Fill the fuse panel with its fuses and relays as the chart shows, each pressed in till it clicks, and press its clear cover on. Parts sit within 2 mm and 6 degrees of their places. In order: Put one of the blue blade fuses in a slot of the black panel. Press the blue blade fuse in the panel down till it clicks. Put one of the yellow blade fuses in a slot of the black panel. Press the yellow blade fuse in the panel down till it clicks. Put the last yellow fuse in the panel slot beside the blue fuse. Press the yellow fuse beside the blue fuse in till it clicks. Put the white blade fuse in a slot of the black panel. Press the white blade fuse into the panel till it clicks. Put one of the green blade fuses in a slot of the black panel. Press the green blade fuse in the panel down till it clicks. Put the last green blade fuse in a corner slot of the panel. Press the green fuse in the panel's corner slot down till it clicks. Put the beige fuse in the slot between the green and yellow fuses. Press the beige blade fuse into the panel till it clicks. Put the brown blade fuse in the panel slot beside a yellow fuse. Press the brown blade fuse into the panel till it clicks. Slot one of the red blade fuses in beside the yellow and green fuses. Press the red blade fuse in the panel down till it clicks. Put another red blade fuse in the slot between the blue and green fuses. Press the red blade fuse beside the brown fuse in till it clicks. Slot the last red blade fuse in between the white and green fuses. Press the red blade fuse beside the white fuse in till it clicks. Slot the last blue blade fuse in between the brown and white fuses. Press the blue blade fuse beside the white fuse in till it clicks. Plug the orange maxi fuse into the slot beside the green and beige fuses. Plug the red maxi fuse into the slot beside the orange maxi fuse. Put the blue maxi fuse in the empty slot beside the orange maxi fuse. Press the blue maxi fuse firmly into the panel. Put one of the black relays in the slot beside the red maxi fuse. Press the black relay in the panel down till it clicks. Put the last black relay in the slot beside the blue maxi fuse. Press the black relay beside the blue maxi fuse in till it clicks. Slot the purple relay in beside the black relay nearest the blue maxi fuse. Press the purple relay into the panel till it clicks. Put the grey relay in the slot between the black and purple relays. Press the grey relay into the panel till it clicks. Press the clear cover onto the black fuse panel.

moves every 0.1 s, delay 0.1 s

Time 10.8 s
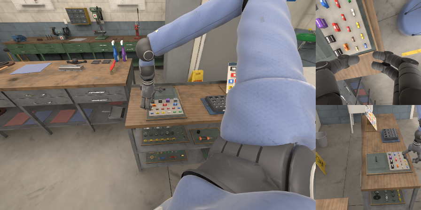C541 R486622392499599511471510405027t500469659i515518660m485518660e583488383 E463540

Rt500505500
R500498498t500507500
R499497497t500507500
Rt500506500
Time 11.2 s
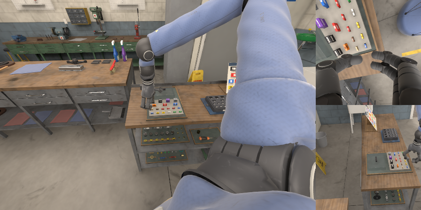C541 R486622392499599511471510405019t500475659i515516660m485516660e583488383 E463540

Rt500501500
Rt500502498i500498499m500498499
Rt500501500i500499500m500499500
R501501499t500503499i500498499m500498499
R501507501t500502501i500501501m500501501
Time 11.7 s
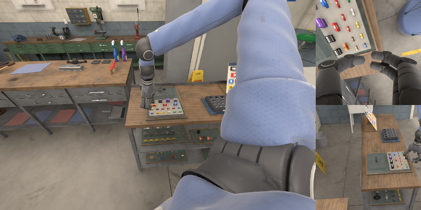C541 R486622391499599511471510405012t500481658i515515660m485515660e583488383 E463540

R501515503i500501500m500501500
R501521504
R502525505i500501500m500501500
R503526506
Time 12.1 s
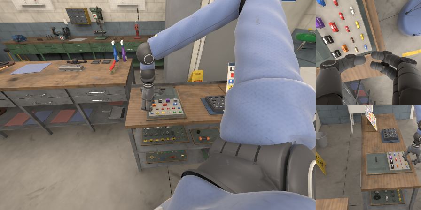C541 R486630393499599510471510405011t500482659i515516660m485516660e581492386 E463540

R503523505e499518509
R502517503e500516507
R501511502e501512505
hold
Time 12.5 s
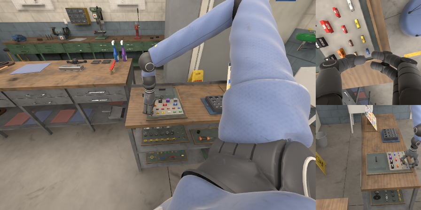C541 R487639396499599510471510405011t500482659i515516660m485516660e580497389 E463540

hold
hold
hold
R499503500500499500500
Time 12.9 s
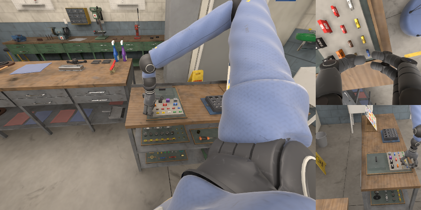C541 R487640396499599511471510405011t500482659i515516660m485516660e580498389 E463540

R499507501
R499508501
R500508499
R500506497
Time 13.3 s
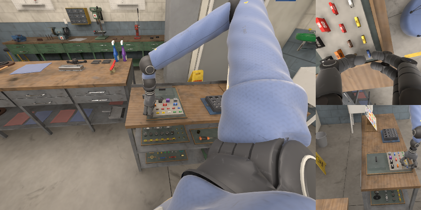C541 R487643397499599510472510405011t500482659i515516660m485516660e579499390 E463540

R500503496
R500501497
hold
hold
